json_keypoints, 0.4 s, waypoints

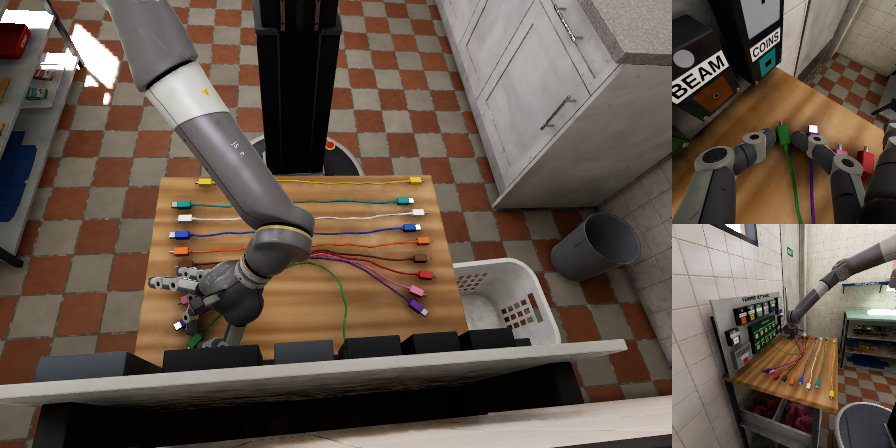R 687 -263 824, 32 -60 -73, -87 -50 3, 19, tips 0 -23 176, 30 124 157, 0 19 177, -30 131 151. Camera 863 -119 1565, -45 17 -88, 16 98 11
{"arm": {"points": [648.4, -191.6, 912.1, 703.9, -253.6, 823.5, 670.0, -273.0, 824.5], "thumb": [0.0, -23.0, 175.8], "index": [30.3, 124.1, 157.2], "middle": [0.0, 19.4, 177.4], "ring": [-30.3, 131.1, 150.5]}}

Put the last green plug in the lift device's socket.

{"arm": {"points": [641.5, -193.6, 905.5, 696.6, -256.2, 817.8, 669.1, -271.7, 817.2], "thumb": [0.0, -16.5, 174.4], "index": [30.3, 122.7, 158.2], "middle": [0.0, 13.0, 176.1], "ring": [-30.3, 123.8, 157.9]}}
